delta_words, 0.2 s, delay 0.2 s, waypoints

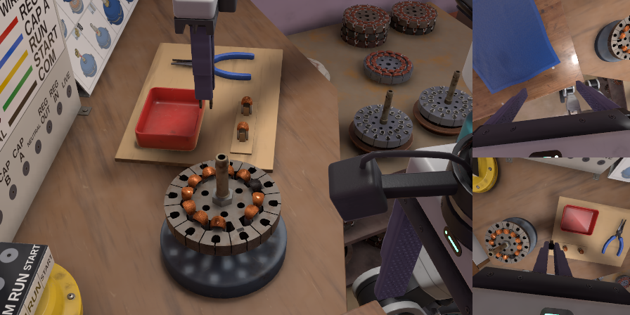R -45 454 635, 0 100 -1, 8 1 100, 14. L 143 393 196, 0 100 0, -19 0 98, 128. Camera 1401, 0 68 73, 100 0 0

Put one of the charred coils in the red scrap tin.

R left 47 down 30 away 82 cw 11 close 14 L right 0 tipaway 0
